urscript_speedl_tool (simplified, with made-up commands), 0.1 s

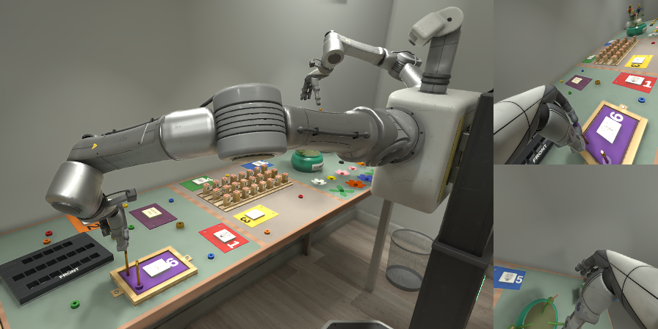R 290 251 1464, 0 100 0, -31 0 95, 104, tips 9 -10 133, 25 112 135, 7 113 135, -11 113 131. L -261 463 657, 23 97 7, 29 1 -96, 1, tips 18 -39 123, 19 -65 124, 7 -48 74, -11 -44 66. Base. Camera 569, 2 36 93, 100 -5 0

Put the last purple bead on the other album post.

right: speedl(in_tool([0.000, 0.000, 0.000, 0.00, 0.00, 0.00]), a=5)
right: rq_move(0)
right: set_thumb([0.000, 0.000, 0.000])
right: set_index([0.000, 0.000, 0.000])
right: set_middle([0.000, 0.000, 0.000])
right: set_ring([0.000, 0.000, 0.000])
left: speedl(in_tool([-0.003, -0.001, 0.018, 0.05, 0.06, 0.01]), a=5)
left: rq_move(255)
left: set_thumb([0.000, 0.000, 0.000])
left: set_index([0.000, 0.000, 0.000])
left: set_middle([0.000, 0.000, 0.000])
left: set_ring([0.000, 0.000, 0.000])
set_base([0.000, 0.000, 0.00])
